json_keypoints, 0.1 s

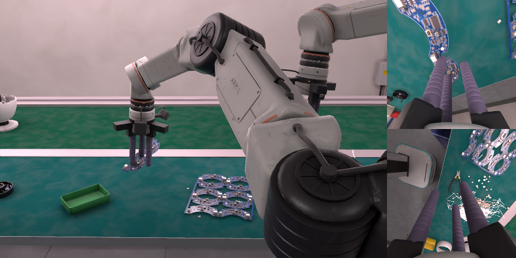R 589 143 234, -16 13 -98, 44 90 5, 50. L 730 550 91, 0 9 -100, -43 -90 -8, 35. Camera -307 362 616, 92 3 -38, 3 -100 -1
{"right": {"points": [608.4, 127.1, 351.6, 573.7, 111.7, 232.6, 604.2, 174.4, 236.0]}, "left": {"points": [730.5, 539.9, 211.0, 718.0, 525.4, 89.4, 741.9, 575.2, 93.6]}}

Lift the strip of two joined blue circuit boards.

{"right": {"points": [613.1, 137.7, 345.9, 571.2, 129.3, 228.4, 608.8, 188.1, 231.6]}, "left": {"points": [709.4, 515.7, 219.3, 697.2, 508.3, 98.1, 721.3, 545.0, 101.5]}}
